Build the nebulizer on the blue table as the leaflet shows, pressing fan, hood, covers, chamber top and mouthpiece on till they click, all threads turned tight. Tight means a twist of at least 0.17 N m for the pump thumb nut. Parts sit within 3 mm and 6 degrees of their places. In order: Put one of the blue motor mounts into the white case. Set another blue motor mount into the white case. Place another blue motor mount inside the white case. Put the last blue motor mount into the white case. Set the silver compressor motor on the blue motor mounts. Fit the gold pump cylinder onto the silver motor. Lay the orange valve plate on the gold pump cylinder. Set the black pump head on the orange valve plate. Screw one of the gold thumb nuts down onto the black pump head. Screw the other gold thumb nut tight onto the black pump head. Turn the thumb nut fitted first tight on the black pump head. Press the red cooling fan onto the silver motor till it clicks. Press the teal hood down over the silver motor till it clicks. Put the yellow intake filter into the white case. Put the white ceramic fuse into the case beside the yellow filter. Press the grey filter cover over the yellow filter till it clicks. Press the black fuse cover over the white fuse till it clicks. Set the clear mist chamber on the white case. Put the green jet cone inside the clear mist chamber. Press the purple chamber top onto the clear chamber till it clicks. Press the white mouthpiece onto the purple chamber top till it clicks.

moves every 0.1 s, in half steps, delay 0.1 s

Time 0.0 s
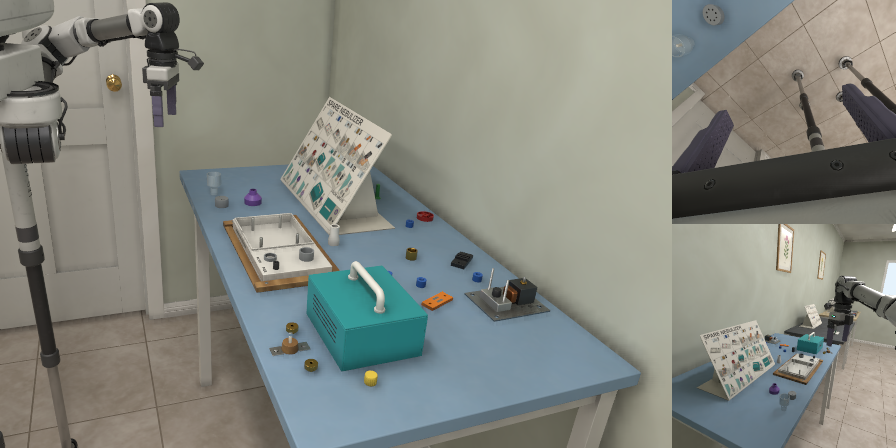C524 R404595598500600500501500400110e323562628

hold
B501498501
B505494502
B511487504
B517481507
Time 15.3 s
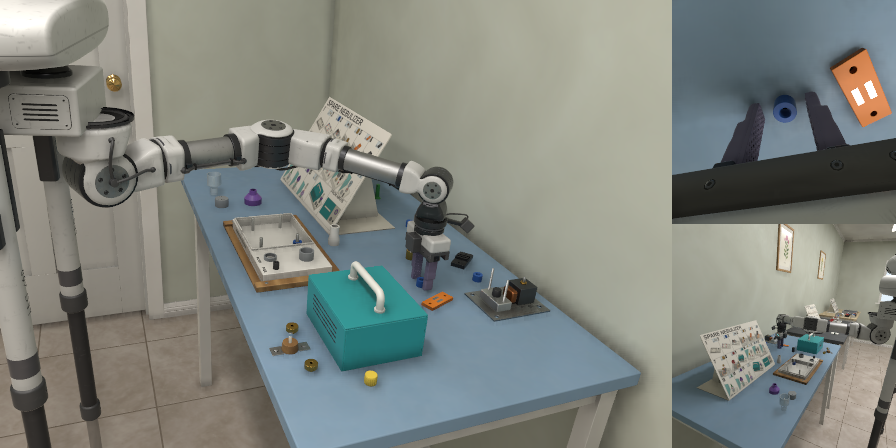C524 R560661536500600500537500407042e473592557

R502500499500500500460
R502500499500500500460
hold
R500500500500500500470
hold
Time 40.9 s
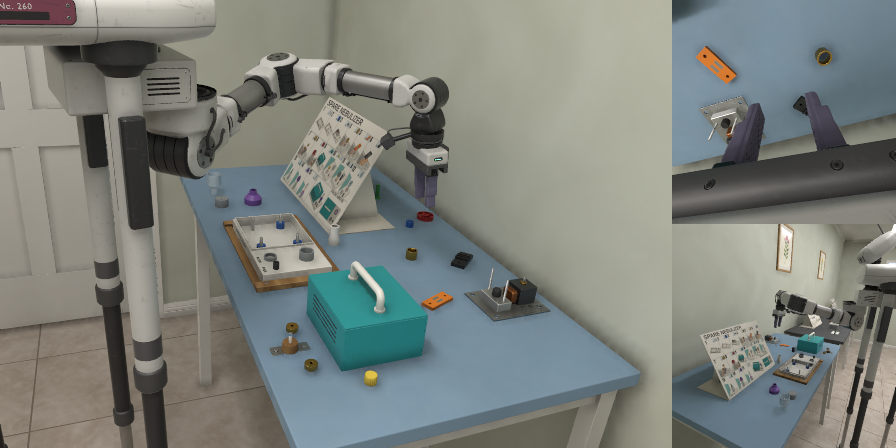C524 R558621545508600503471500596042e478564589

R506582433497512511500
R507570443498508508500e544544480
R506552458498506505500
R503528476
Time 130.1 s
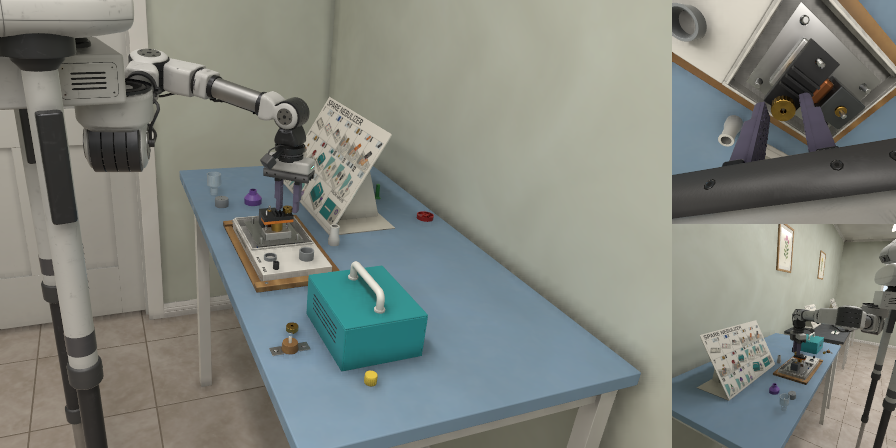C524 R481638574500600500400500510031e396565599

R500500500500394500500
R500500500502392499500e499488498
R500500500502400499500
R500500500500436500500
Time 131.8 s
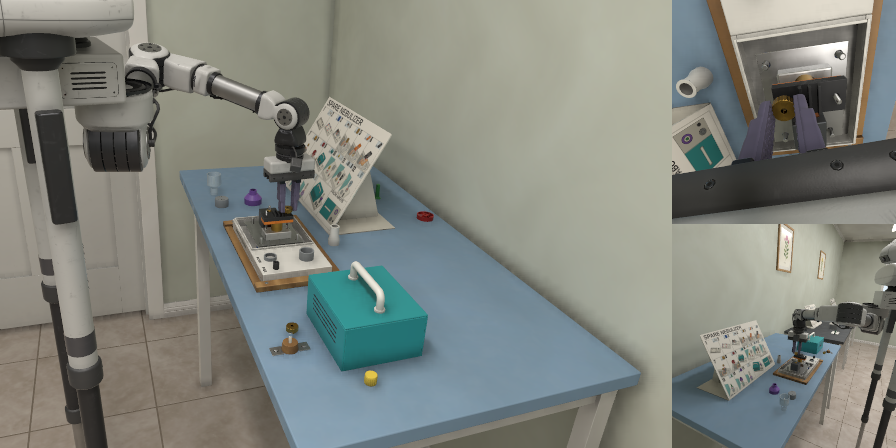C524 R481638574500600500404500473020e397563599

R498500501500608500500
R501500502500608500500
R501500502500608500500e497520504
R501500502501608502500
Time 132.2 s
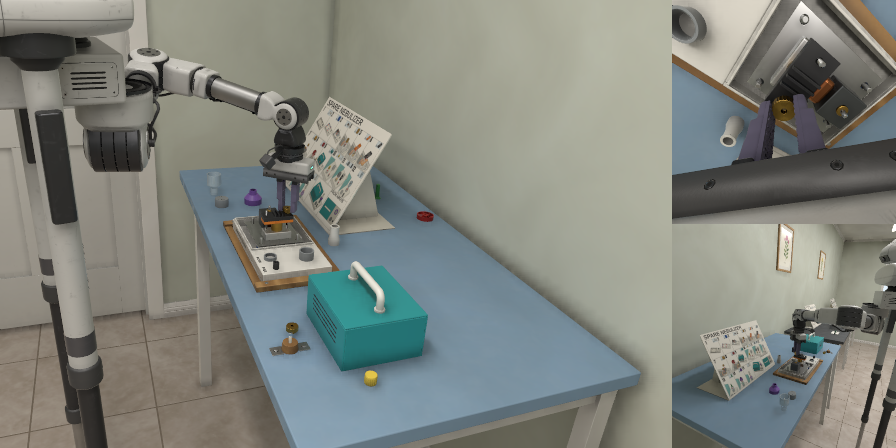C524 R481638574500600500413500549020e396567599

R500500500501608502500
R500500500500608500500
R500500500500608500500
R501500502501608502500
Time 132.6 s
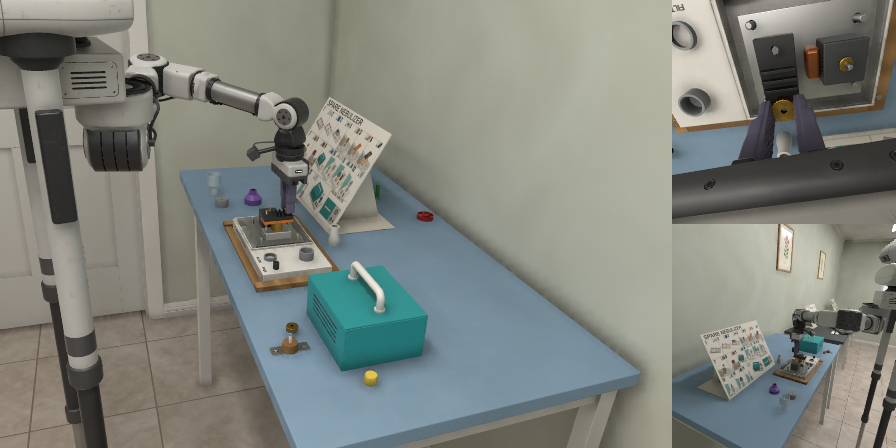C524 R481638574500600500473500596020e396569600

R501500502501608502500e499514503
R501500502500608500500
R501500502500608500500
R500500500500608500500
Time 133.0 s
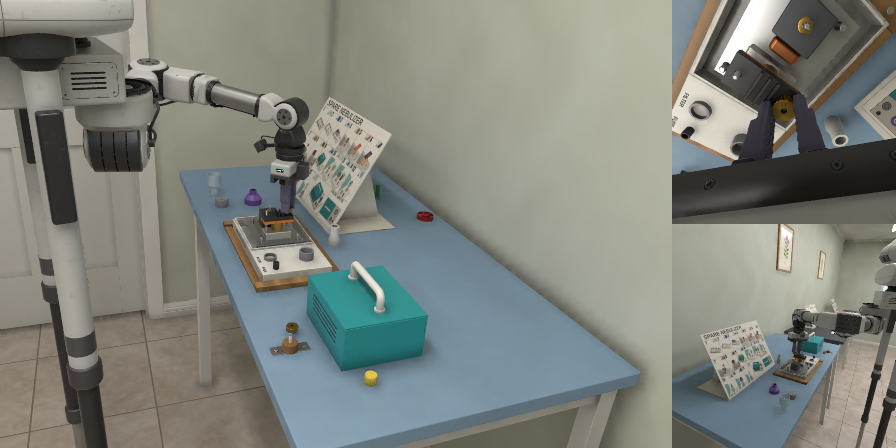C524 R481638574500600500549500587020e395572600

R500500500500608500500
R500500500501608502500
R500500500501608502500e505516502
R502500499500608500500
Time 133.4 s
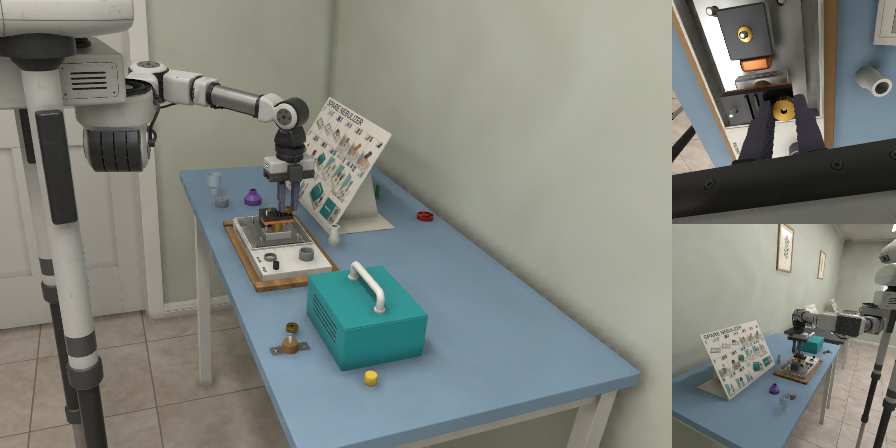C524 R481638574500600500596500527020e396574600

R502500499500608500500
R502500499500608500500
R500500500500608500500
R500500500500608500500
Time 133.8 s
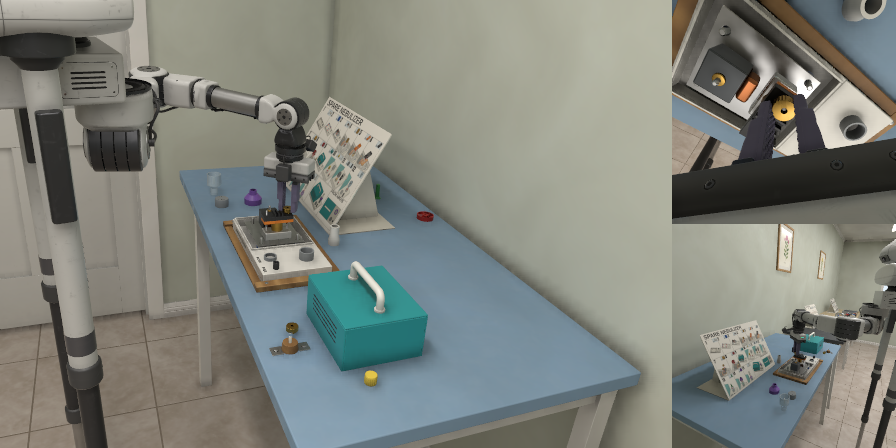C524 R482638574500600500587500451020e395576600

R500500500501608502500
R499500498501608502500
R499500498501608502500
R499500498500600500511e500508500
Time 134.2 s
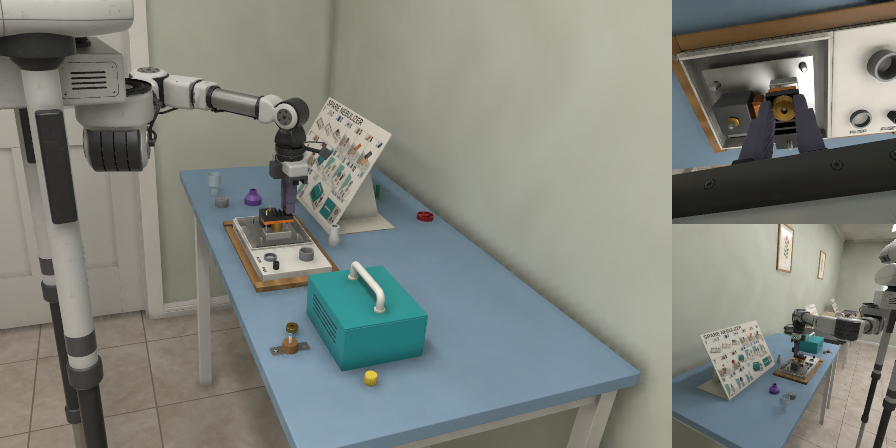C524 R482638574500600500527500404020e396577600

R500498500500564500500
hold
R500498500501504502500
hold
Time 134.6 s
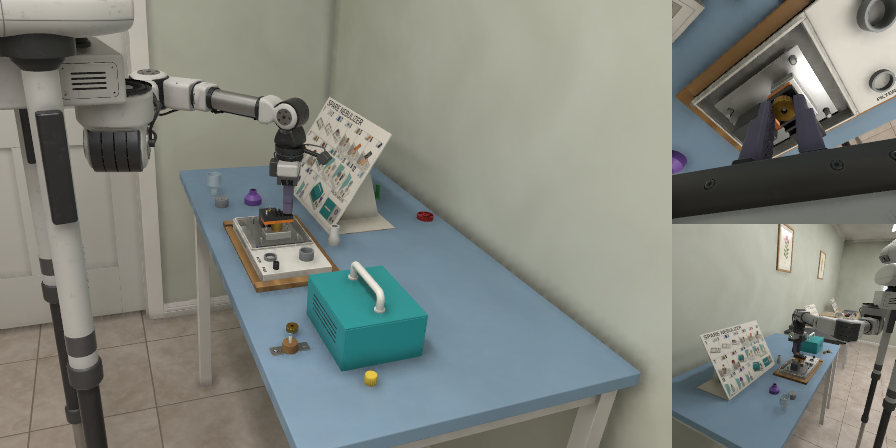C524 R482638574500600500499500400031e396577600

hold
R500502500
hold
hold
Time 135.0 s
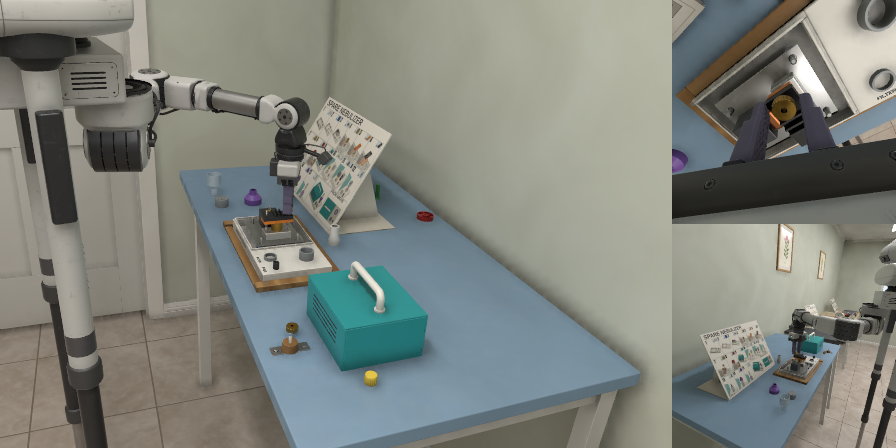C524 R482638574500600500499500400031e396577601

hold
R500500500500456500500
R500500500499412498500
R500500500499394498500e497498499
R500500500500394500500
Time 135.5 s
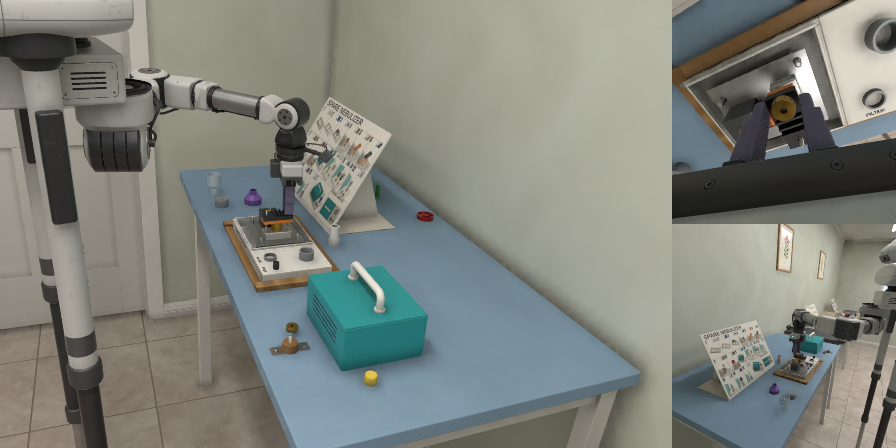C524 R482638574500600500539500408031e395576600

R501500502500392500500
R501500502500392500500
R498500501500392500500e502498499
R500500500500392500500
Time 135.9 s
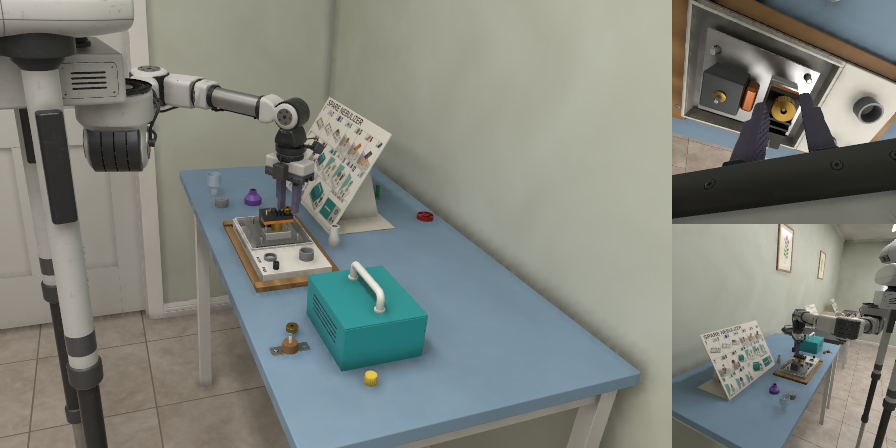C524 R482638574500600500592500462031e396575600

R500500500500392500500
R500500500500392500500
R500500500500392500500
R500500500500392500500
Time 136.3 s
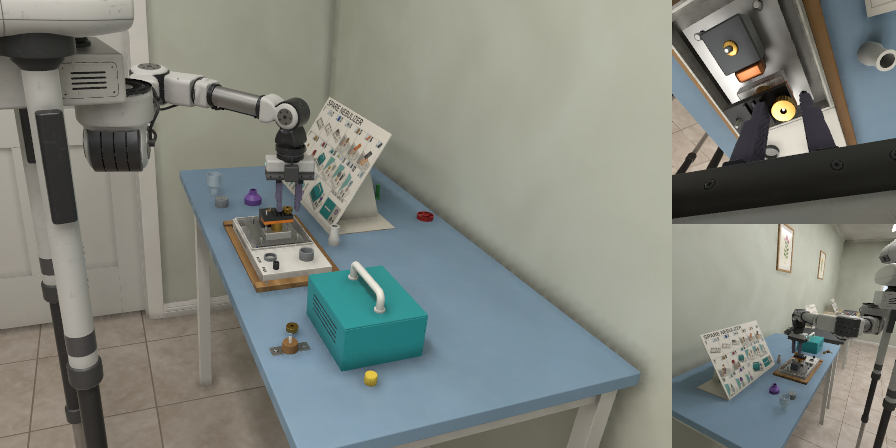C524 R482638574500600500592500538031e396573600

R498500501500392500500
R498500501502392499500e497494499
R500498500502392499500
R500498500499394498500
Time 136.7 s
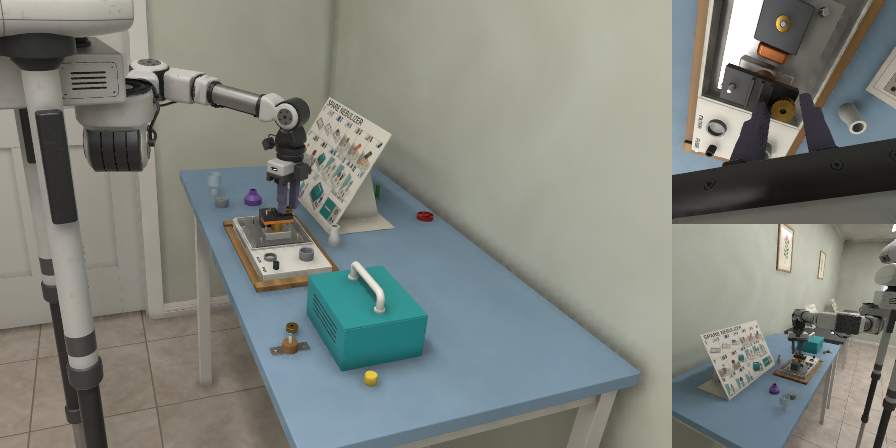C524 R481638574500600500538500593031e396571600

R500500500499394498500
R500500500500392500500
R499500498500392500500
R499500498500392500500
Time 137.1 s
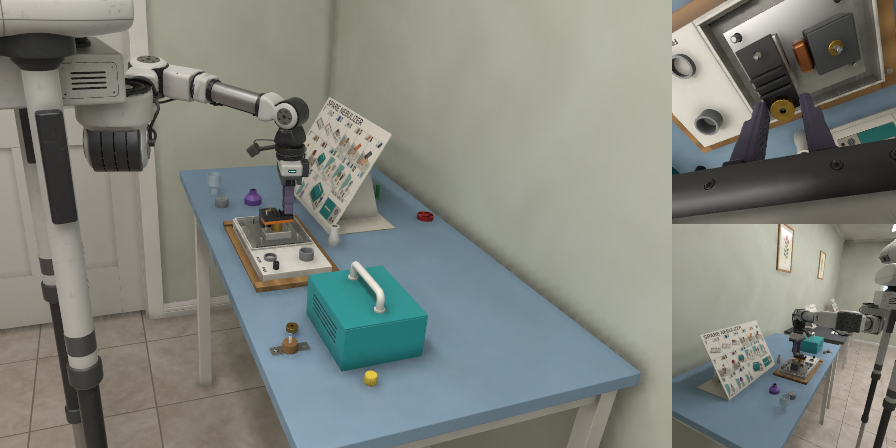C524 R481638574500600500462500592031e396568600

R500500500500392500500e502492499
R500500500500392500500
R500500500500392500500
R500500500500392500500
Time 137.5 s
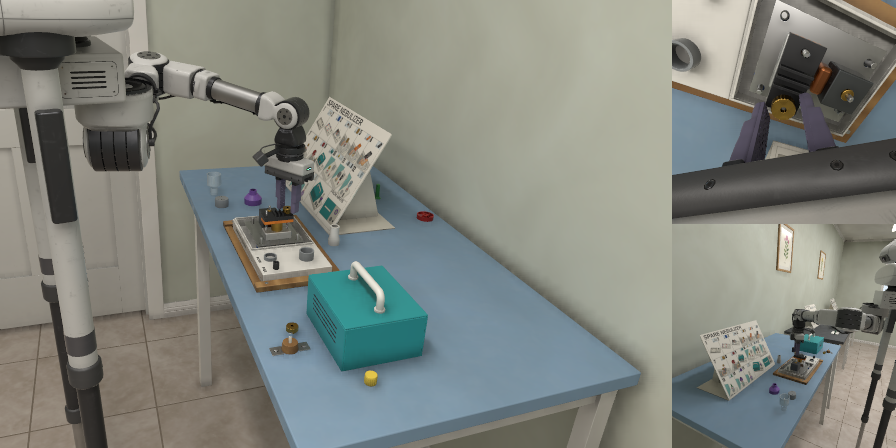C524 R481638574500600499408500538031e396566599

R502500499502392499500
R502500499502392499500
R500500500500392500500e499490498
R500500500500400500500
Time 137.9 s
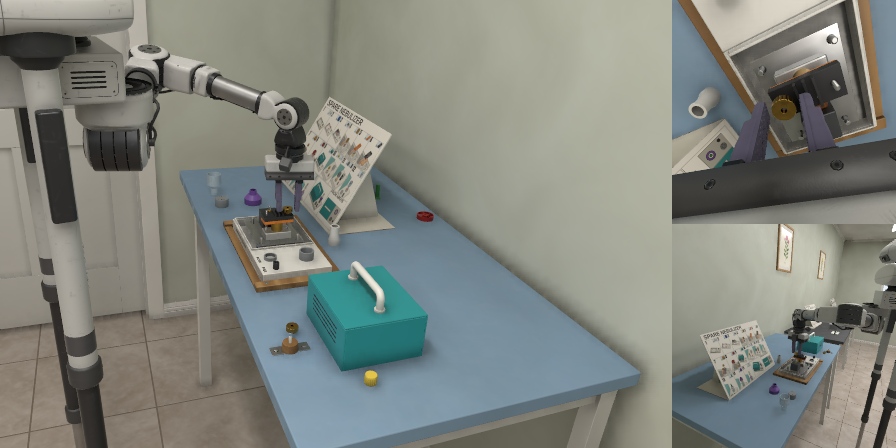C524 R482638574500600500408500462031e397563599

R500500500500436500500
hold
hold
R500500500500500500469
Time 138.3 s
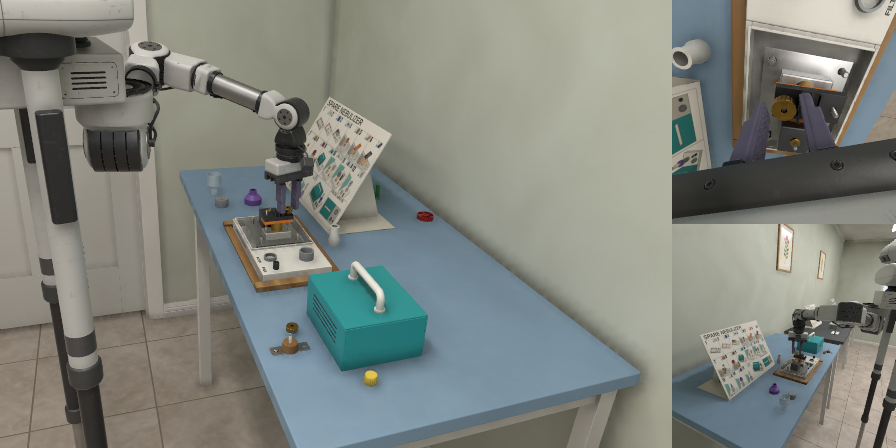C524 R481638574500600500429500430031e397562598

hold
hold
hold
hold
hold
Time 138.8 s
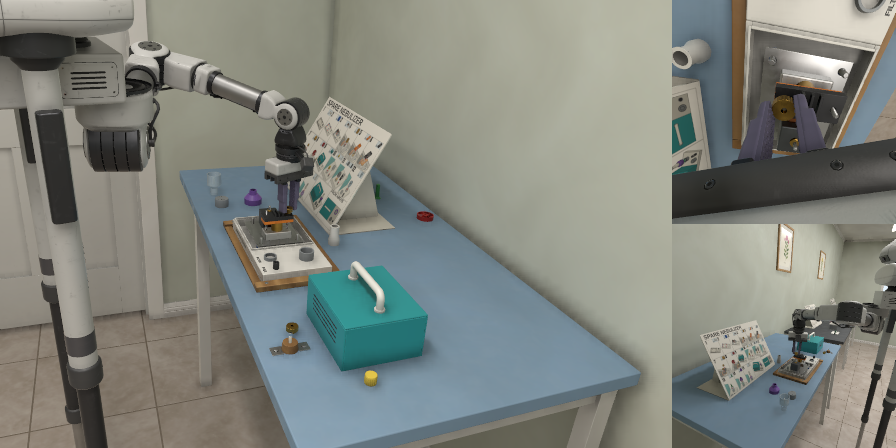C524 R481638574500600500429500430020e397562598

R500500500500508500500
R500500500500544500500
R500500500500582500500
R498500501500604500500
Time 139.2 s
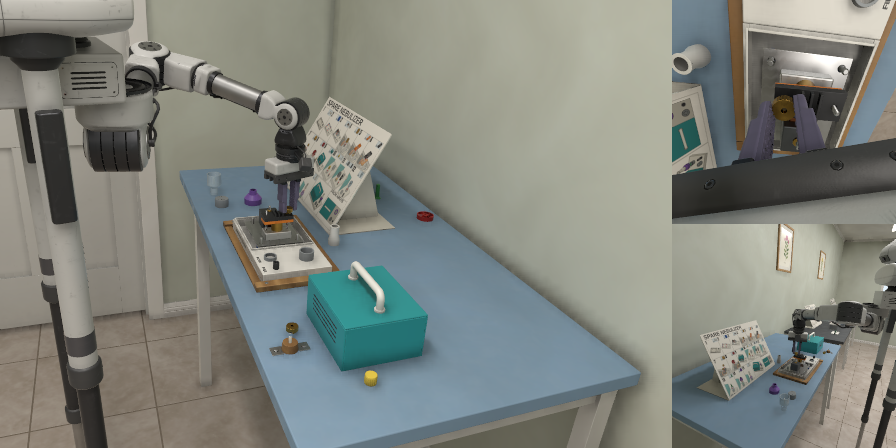C524 R481638574500600500416500446020e397563599

R498500501500608500500
R498500501500608500500
R500500500500608500500e499520503
R500500500501608502500
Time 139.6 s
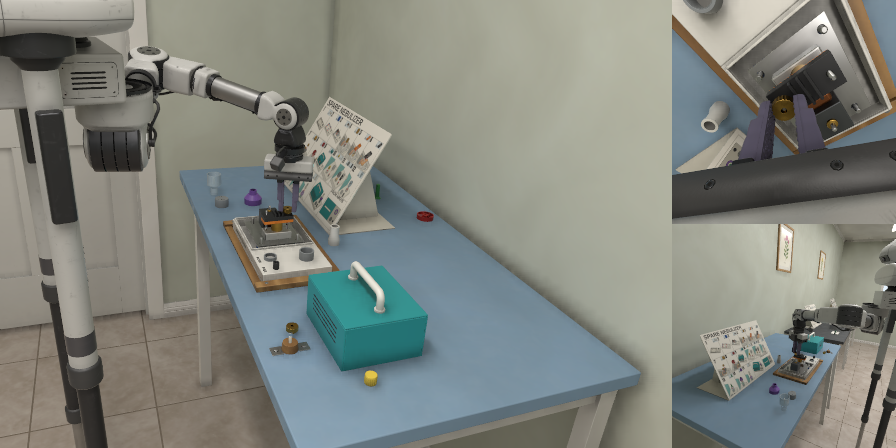C524 R481638574501600500402501521020e396566599

R501500502501608502500
R501500502501608502500
R499500503500608500500
R498500501500608500500
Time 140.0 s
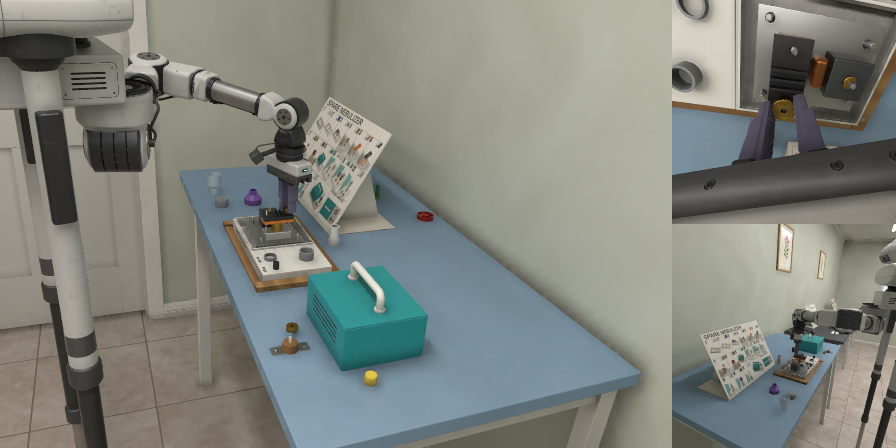C524 R481638574500600500446500584020e395569600

R500500500501608502500e504516503
R500500500501608502500
R500500500501608502500
R500500500500608500500
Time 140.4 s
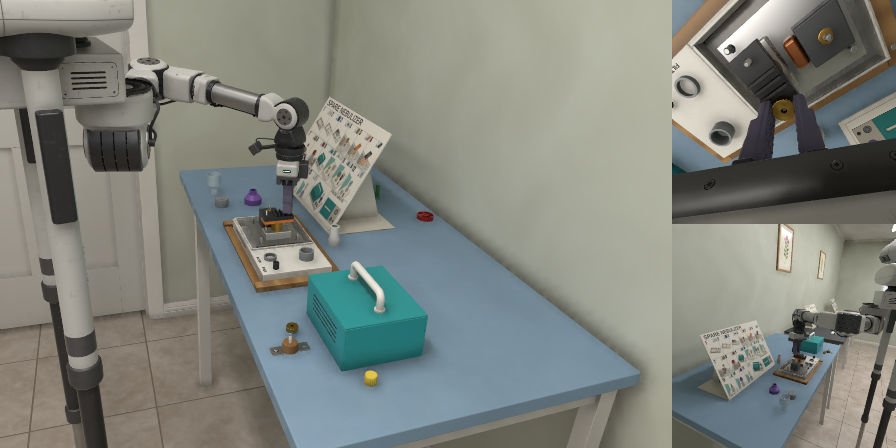C524 R481638574500600500521500598020e396571600

R500500500500608500500
R500500500500608500500
R502500499500608500500
R502500499501608502500e504516503
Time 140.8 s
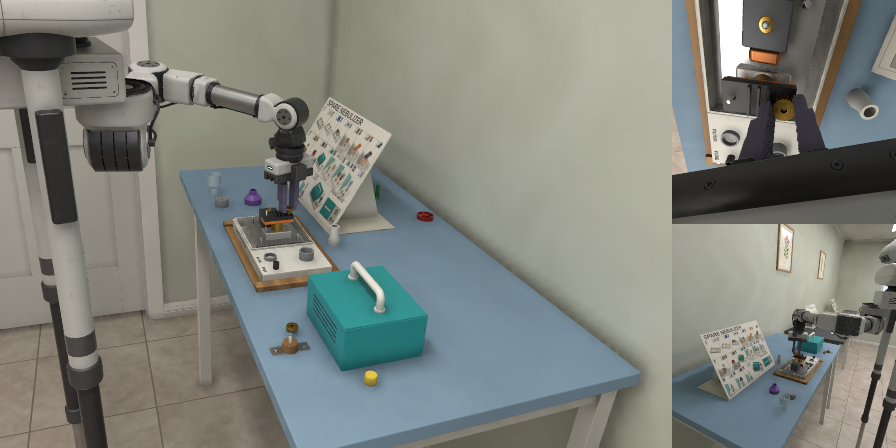C524 R481638574500600500584500554020e395573600

R502500499501608502500
R500500500500608500500
R500500500500608500500
R502500499500608500500
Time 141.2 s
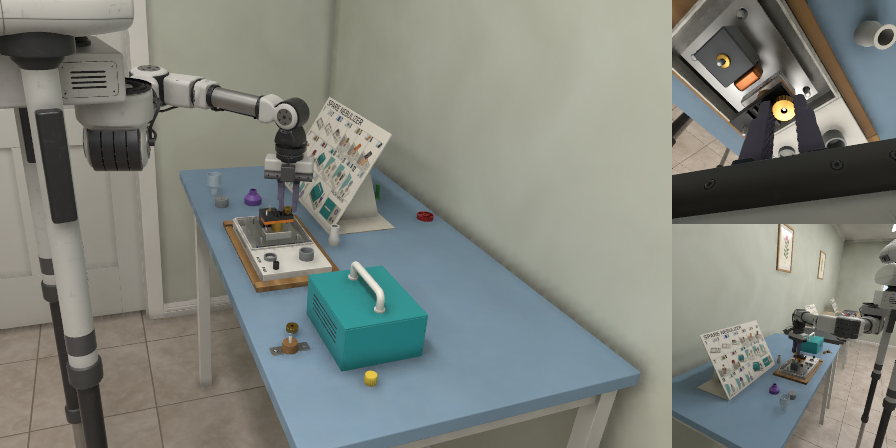C524 R481638574500600500598500479020e396576600

R502500499500608500500
R500500500500608500500
R500500500500608500500
R499498498501608502500e503510501
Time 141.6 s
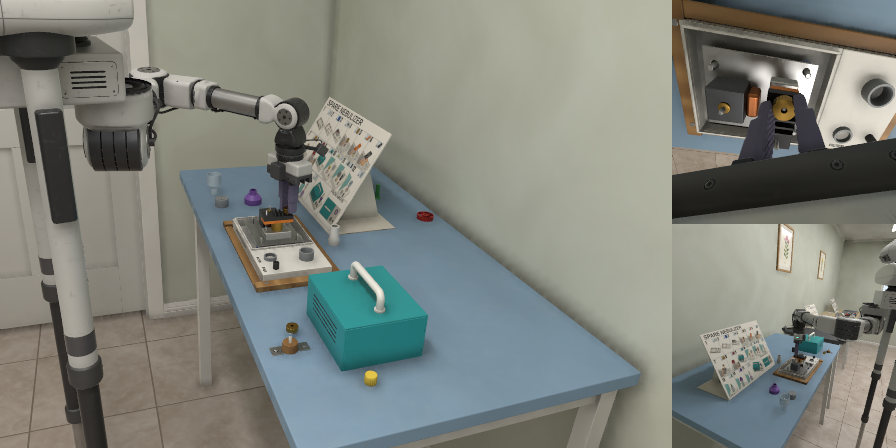C524 R482638574500600500554499416020e395576600

R499498498501600502500
R500498500500564500500
hold
R500498500500504500500
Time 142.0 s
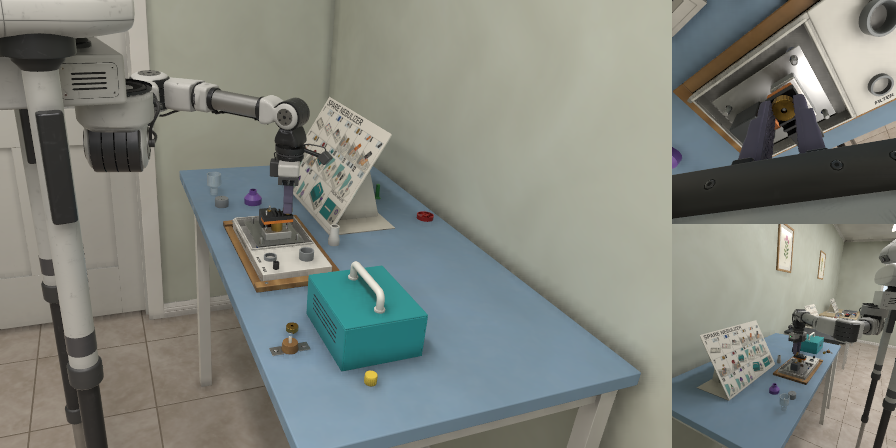C524 R482638574500600500500500400020e396578601

hold
R500498500500500500510
R500500500
hold
hold
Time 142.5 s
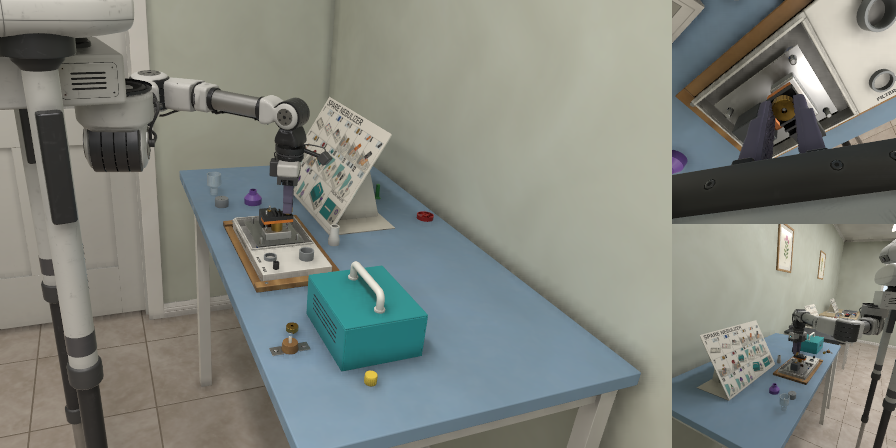C524 R482638574500600500499500400027e396578601

hold
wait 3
R500492500
R498480497500496500500
R490456478500478500500
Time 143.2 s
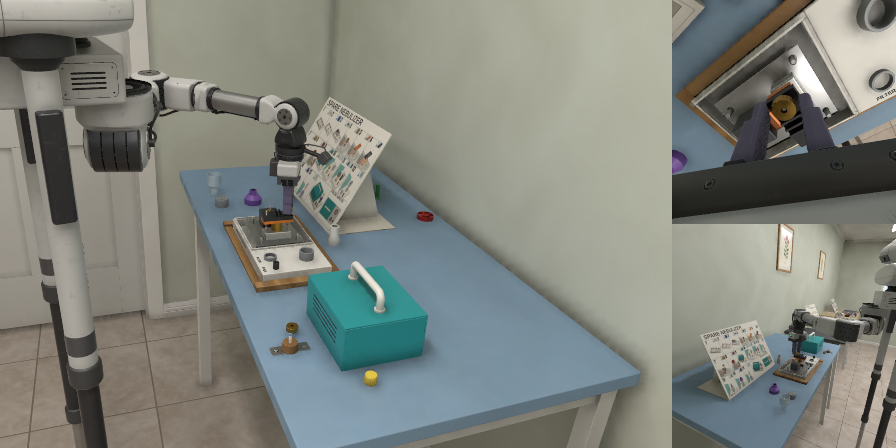C524 R482637574500600500500500400030e396577600

R480436456500458500500
R470426439500442500500
R467424432500434500500
R464426426500430500500
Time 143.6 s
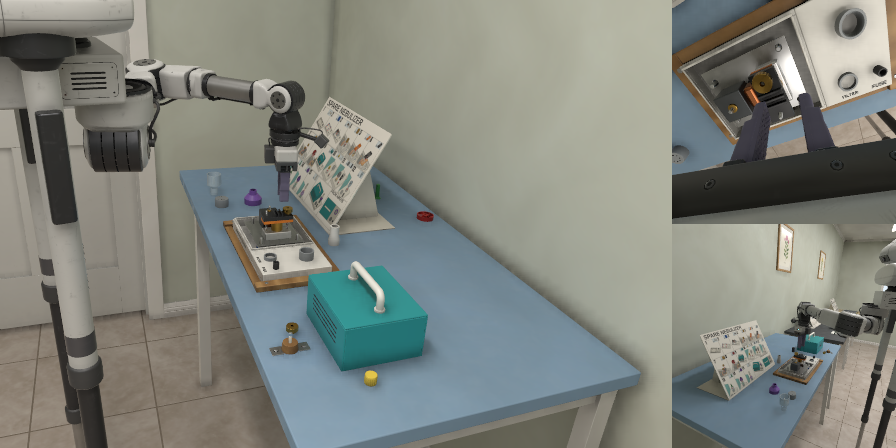C524 R477624564500600500532500405030e394567599

R464428424500428500500
R464428424498428501500
R465428421497428499513
R468432417497428499500e511446483
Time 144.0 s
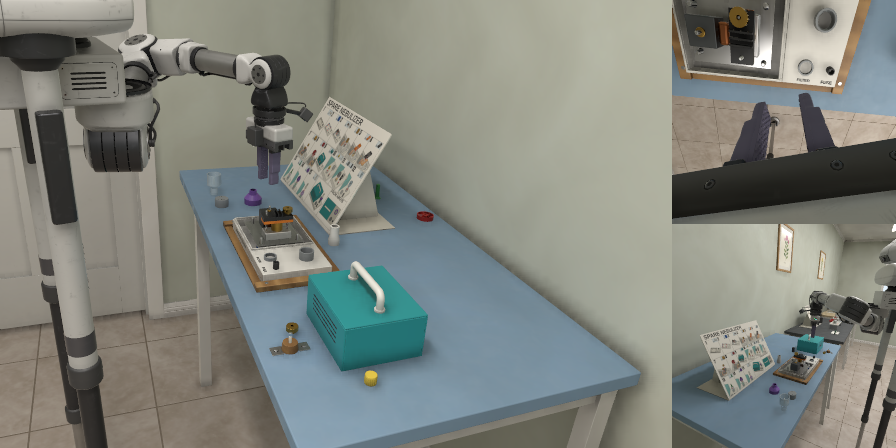C524 R470608548500600501575500433030e393552595

R472440413498428501500e531460490
R481454405498430501500e562474495
R492474399498430501500e587478495
R511506400497428499500e611488493
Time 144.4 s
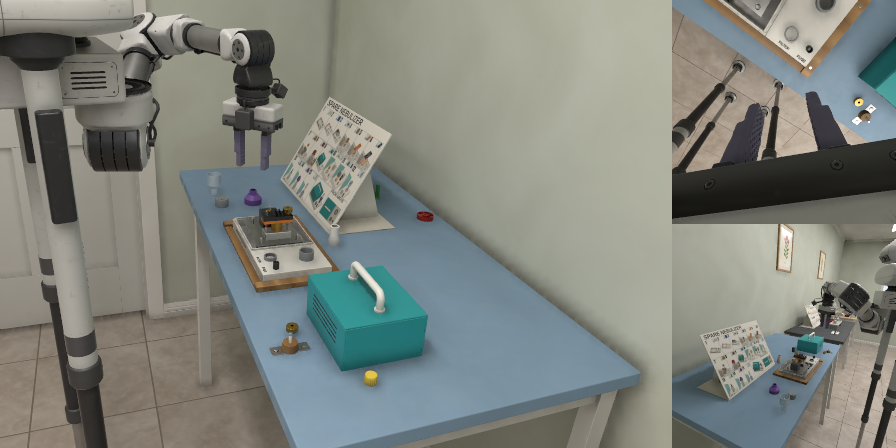C524 R465597529500600501598500479043e405545593

R526538408497428499500e627498489
R534566421497428499500e629516485
R537578431497428499500e627534482
R541586438497430499500e625554481
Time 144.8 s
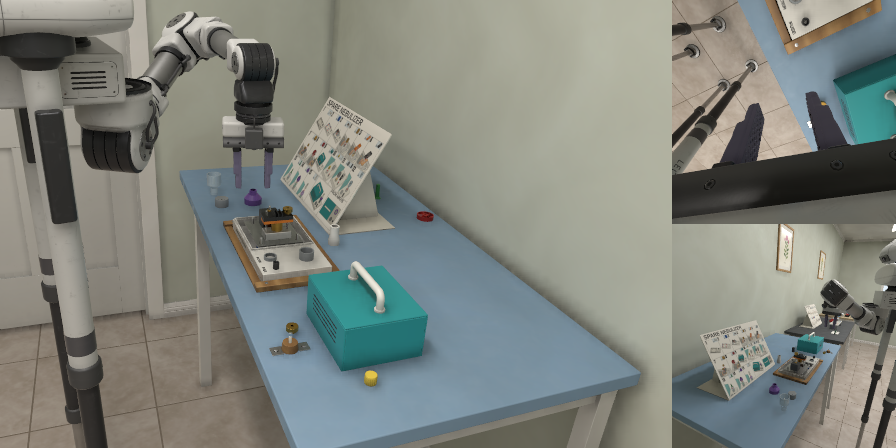C524 R470606512500600501595500531043e431547590

R544588443499430498500e615550473
R543590446499428498500e598526462
R541590445499428498500
R541590445499428498500
